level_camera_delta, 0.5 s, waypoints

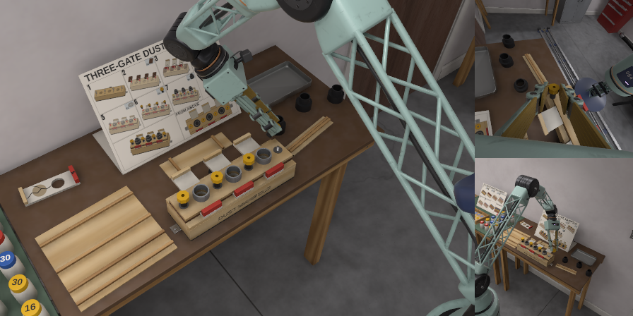R 104 970 936, 63 78 -6, 10 -15 -98, 31. Camera 1117, 1 77 64, 100 -1 0

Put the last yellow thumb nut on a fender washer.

R502484461517495457491
